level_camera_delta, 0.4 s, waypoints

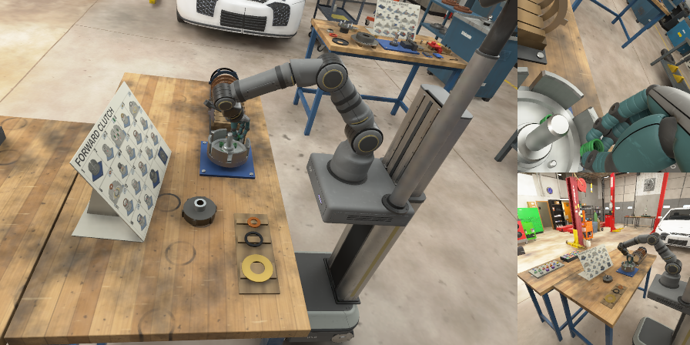R 42 667 990, 0 100 -1, 69 0 73, 7, tips 13 30 104, 20 50 105, 5 49 105. Base. Camera 1660, 11 63 77, 99 -17 0

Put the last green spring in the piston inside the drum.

R500549503500501500493t501510497i498493498m500496498 B500500500
